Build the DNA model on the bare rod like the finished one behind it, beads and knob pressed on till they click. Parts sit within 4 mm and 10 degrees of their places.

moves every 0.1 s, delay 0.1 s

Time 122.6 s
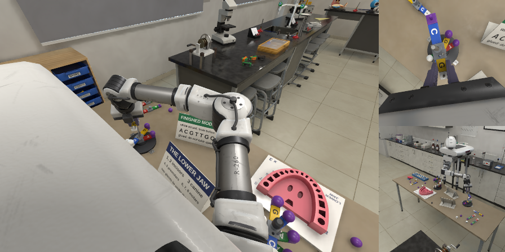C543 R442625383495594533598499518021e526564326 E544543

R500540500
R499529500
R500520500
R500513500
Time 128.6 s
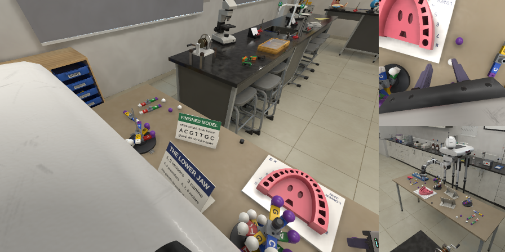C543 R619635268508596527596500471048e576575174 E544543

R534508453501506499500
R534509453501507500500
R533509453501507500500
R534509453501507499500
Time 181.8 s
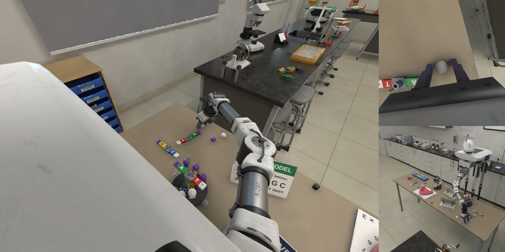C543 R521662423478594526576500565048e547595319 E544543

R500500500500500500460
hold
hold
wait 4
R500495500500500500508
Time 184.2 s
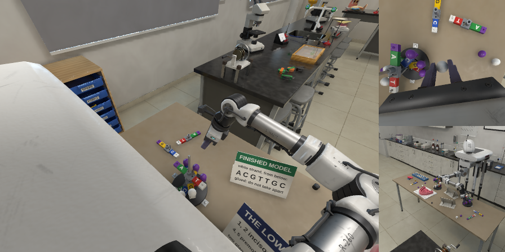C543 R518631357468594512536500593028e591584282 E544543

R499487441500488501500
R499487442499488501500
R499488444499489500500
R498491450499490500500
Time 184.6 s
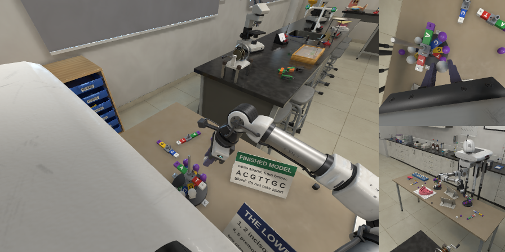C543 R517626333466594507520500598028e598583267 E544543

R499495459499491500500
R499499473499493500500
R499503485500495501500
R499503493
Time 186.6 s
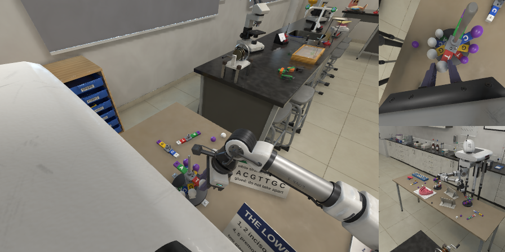C543 R512634317463593505508498600027e600589256 E544543

R500514500502500502500
R500516500
R500516500
hold
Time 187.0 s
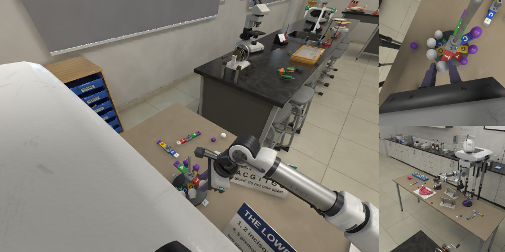C543 R512636318460591509508494600028e601593252 E544543

hold
R500514499
hold
R500514499
R500515499
hold
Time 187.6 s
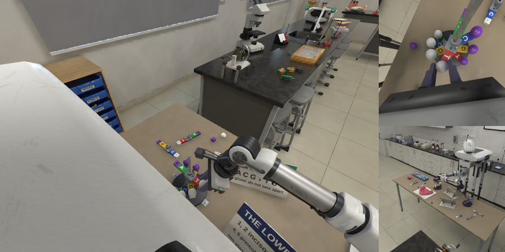C543 R512636318460591509508494599028e601593252 E544543

hold
R500510499
R500505499497500498500
R500500500496500497500
R500496500496500496500
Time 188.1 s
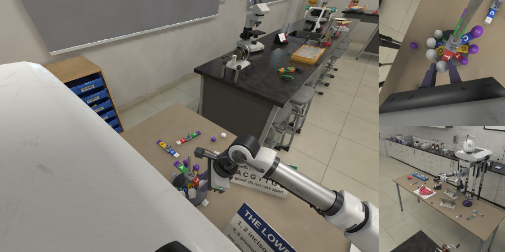C543 R512636317461592507508496600027e600592252 E544543

R500494500496500496500
R499493500497500496500
hold
hold
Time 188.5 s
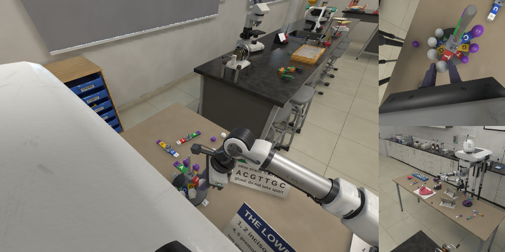C543 R512633317466594503508500600027e600588257 E544543

hold
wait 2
R500502500
R500505500500500500510
hold
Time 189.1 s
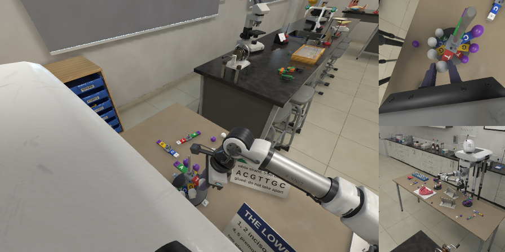C543 R512634317466594503508500600027e600587258 E544543

hold
hold
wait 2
R502496500
R504490500500500500510
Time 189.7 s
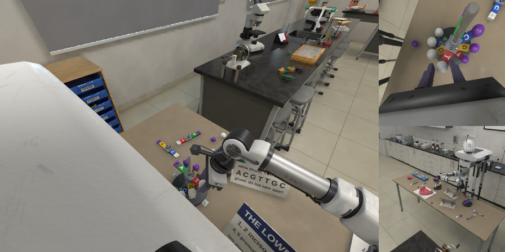C543 R512635317466594503508500600037e600588258 E544543

R508482501500499501500
R510477503500498501500e502495495
R512479512500497502500
R513485523500497502500
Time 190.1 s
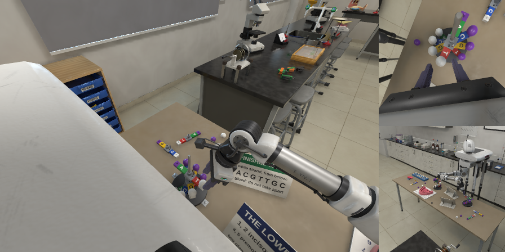C543 R515627318465594502506500600047e600585256 E544543

R513496536500496503500
R513505545500495503500
R513513551500495503500
R512516553500496503500
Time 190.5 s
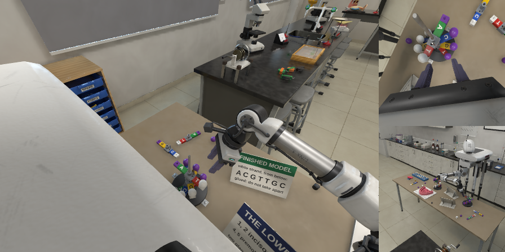C543 R521626333461592500500500600047e599586263 E544543

R511517554500496503500
R511517554500496503500
R512517554500496502500
R512517554500496502500
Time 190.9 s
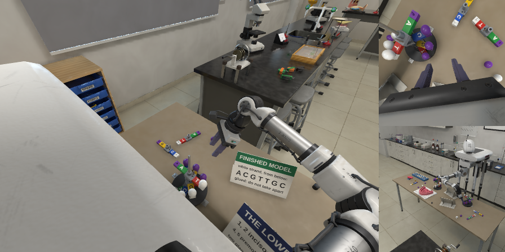C543 R526632355457590496494501600047e593590277 E544543

R511518554501496502500
R511519553501496503500
R511520552500496503500
R511521550500496502500
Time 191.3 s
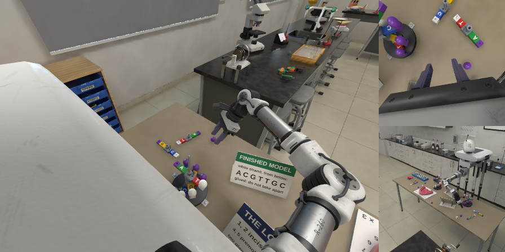C543 R532640377453588494488501599047e583592292 E544543

R508521542500496502500
R505521532501497502500
R502518519501498501500
R500513510
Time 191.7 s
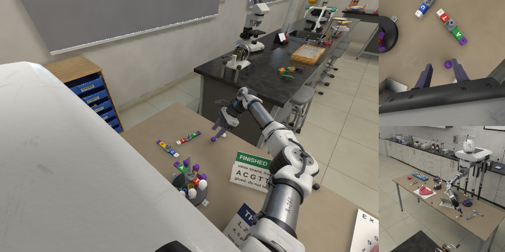C543 R535648393451587491482501598047e568593308 E544543

R499507503
hold
R501501500500500500500
hold
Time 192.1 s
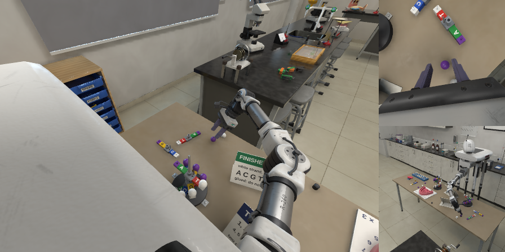C543 R535650394451587491482500598047e564594310 E544543

hold
hold
R498504501
R497510502
R497520502
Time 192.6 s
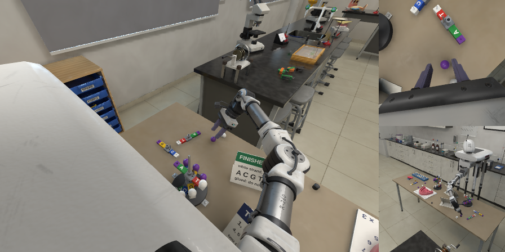C543 R535651394451587491482500598047e564595310 E544543

R498525502
R498523501
R499516501
R500508500501500500500
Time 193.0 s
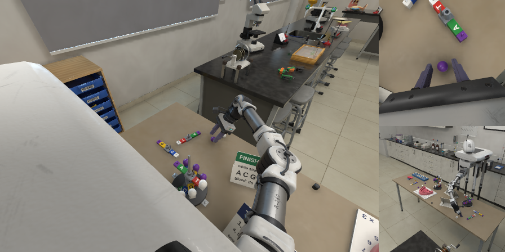C543 R534659395451587490482501598047e561598311 E544543

hold
hold
R500500500500500500460
R500500500500500500460
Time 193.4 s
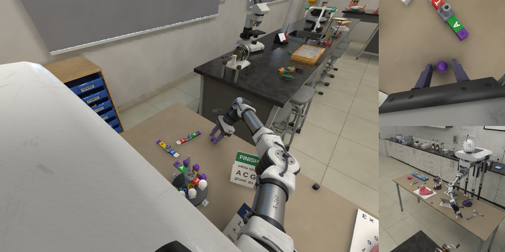C543 R534661395451587491482500598047e561599311 E544543

R500500500500500500460
R500500500500500500461
hold
hold
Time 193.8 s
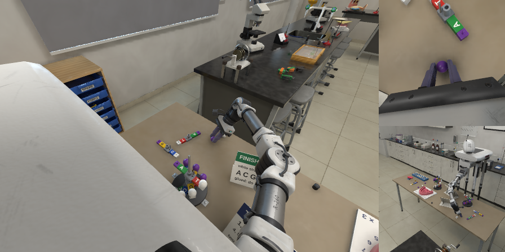C543 R534662395451587491482500598027e561599311 E544543

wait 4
R500496500500500500508
R500490500
R499481499500498500500
R498473495500496500500
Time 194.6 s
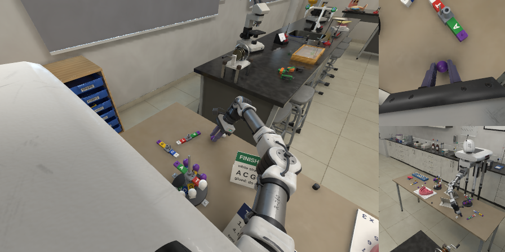C543 R534659395451587491481500598027e561599311 E544543

R491466487500493500500
R484463478500491500508
R478465470500489500500
R474470464499489501500
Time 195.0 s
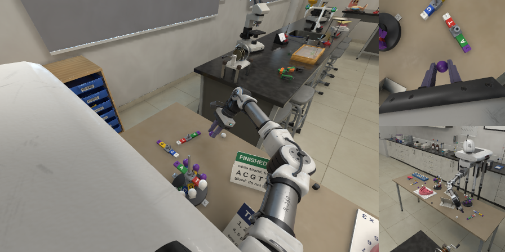C543 R529645389453587486471499596028e566594308 E544543

R471474461499490501500
R470477459500490500500
R470480458500490500500
R469482458499490501500
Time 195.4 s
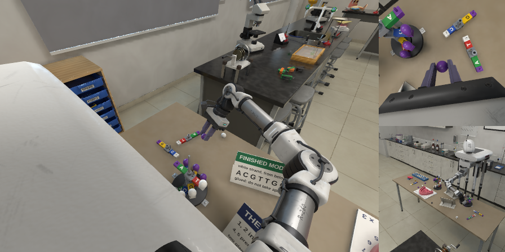C543 R517635373455587480458499591028e574591302 E544543

R469482458499490501500
R469482458499490500500
R470482459499490500500
R471483462500491500500
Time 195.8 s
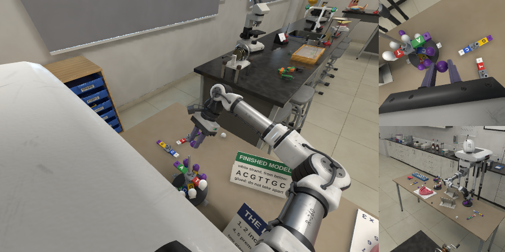C543 R504628356458587473446500584028e578590299 E544543

R475487467500492501500
R480492473499493501500
R487498483499494501500
R492502491500496500500
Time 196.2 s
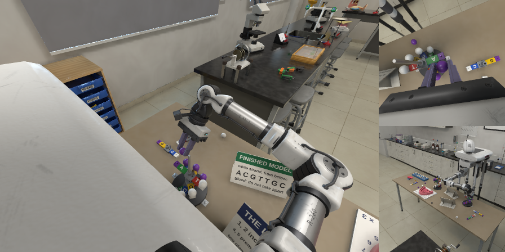C543 R494623343461587468437500577028e578589299 E544543

R496503496
hold
hold
hold
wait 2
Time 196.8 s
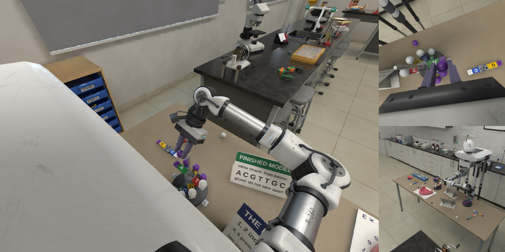C543 R493624341462587468435500576028e578589299 E544543

hold
R498501497500500500490
R495503494
R492509492
R492515492
R494516495
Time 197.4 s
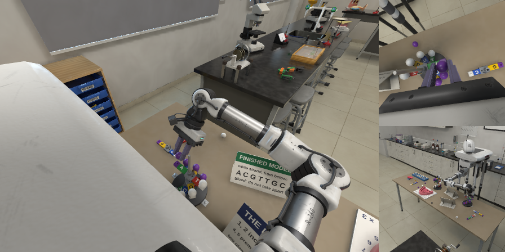C543 R491626340462587468435500576027e578590299 E544543

R497513498
R500512499
R500511500
R500510500498500498500
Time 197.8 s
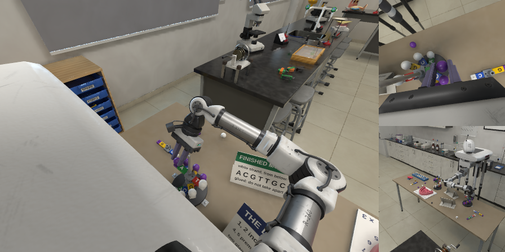C543 R489632338462587468435500576027e578593298 E544543

R501510500496500495500
R500510500496500495500
R500514500497500497500
R500518499
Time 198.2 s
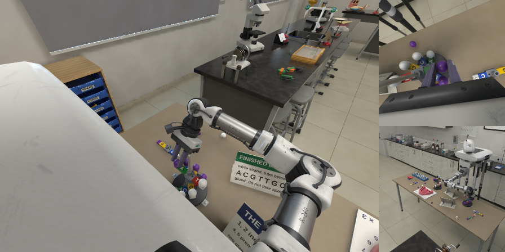C543 R489634339465587465435505576027e576593301 E544543

R501520499
R501520499
hold
hold
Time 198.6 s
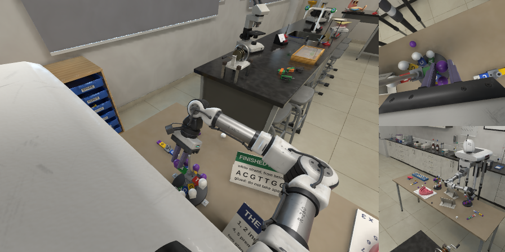C542 R489636339464586463435505576027e575594301 E544543

R500514499
R500511499
R500505499
R501500499501500499500
R501496499502500500500
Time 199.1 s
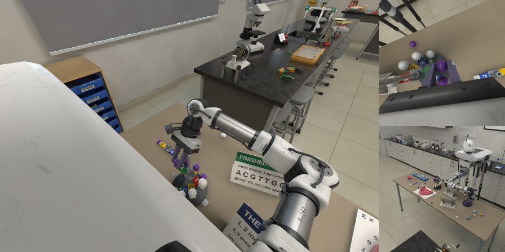C543 R489635339465586463435506576027e575594301 E544543

R501494499503500502500
R501493499502500502500
R502494499501500502500
hold
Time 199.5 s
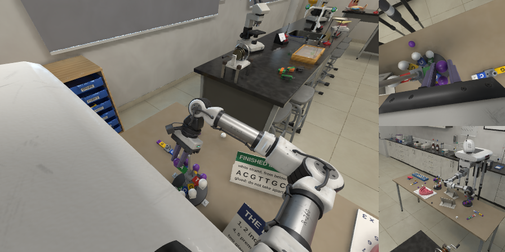C543 R489633338463587467435501576027e577594299 E544543

hold
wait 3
R501502499
R501504499500499499510
R501504499
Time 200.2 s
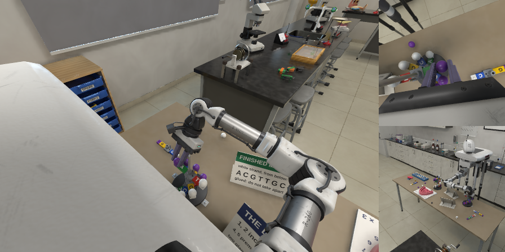C543 R489633338461586468435499576027e578594298 E544543

hold
R501501499499500500500
hold
hold
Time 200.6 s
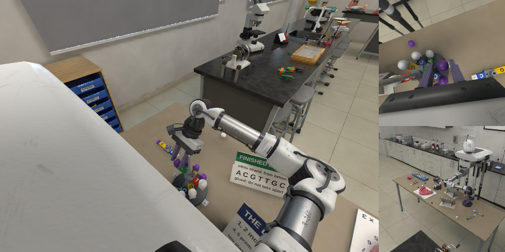C543 R490634338462587468435500576037e578594298 E544543

hold
hold
R501496501
R503490503500500500504
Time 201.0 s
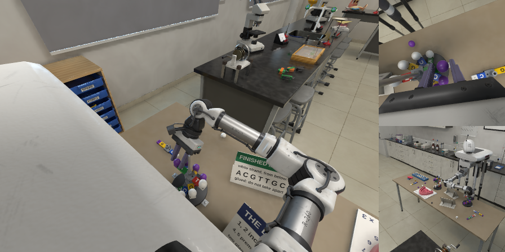C543 R490634338462586467435500576037e577594298 E544543

R505482506501500499500
R508477509502501497500
R511479517504502495500
R512486526505502494500
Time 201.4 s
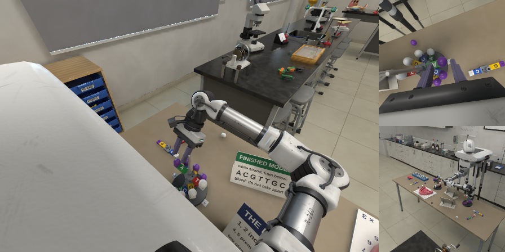C543 R492626341464588469435500576041e578590299 E544543

R513498536506502493500
R514509545506502493500
R514517550506502492500
R514521552507502492500
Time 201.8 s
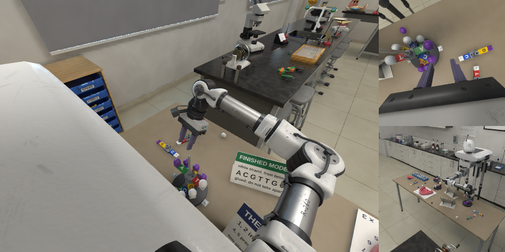C543 R498626357472593477437500578041e574584303 E544543

R513523552507503492500
R513523552507503492500
R514523552507502492500
R514523552507502492500
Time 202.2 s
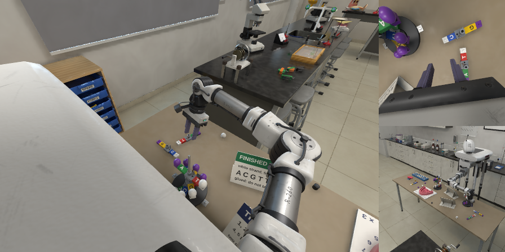C543 R504635378482597486440500580041e565582311 E544543

R513524550507502491500
R512525547507503491500
R509525539506502492500
R507524529505502494500
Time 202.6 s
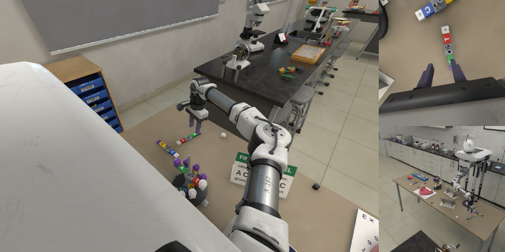C543 R510644398494600495443501582041e552582319 E544543

R503519516504501495500
R501514507503501497500
R500508502
R500503500
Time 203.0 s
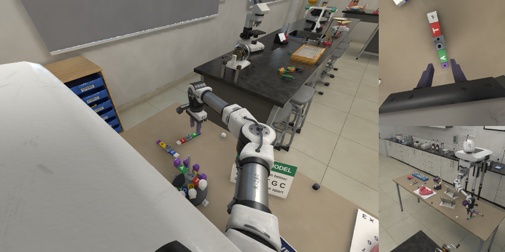C543 R511651404499600499444500583041e545585322 E544543

hold
hold
hold
R500503501
R499507501
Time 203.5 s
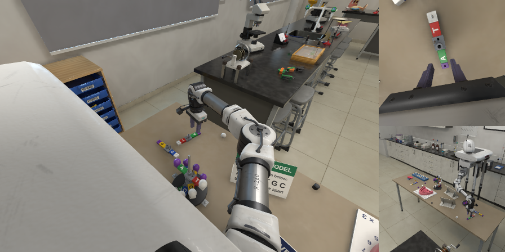C543 R511651404499600500444500583041e545585322 E544543

R498514500
R498519500
R499522500500500499500
R500521500
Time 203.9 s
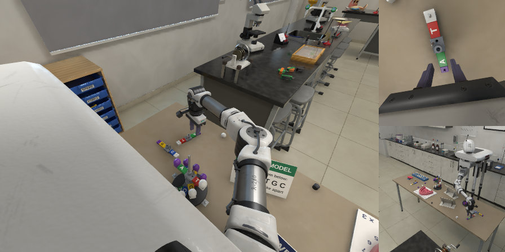C543 R510657404500600500444500583041e544588322 E544543

R500516500
R500510500
hold
hold
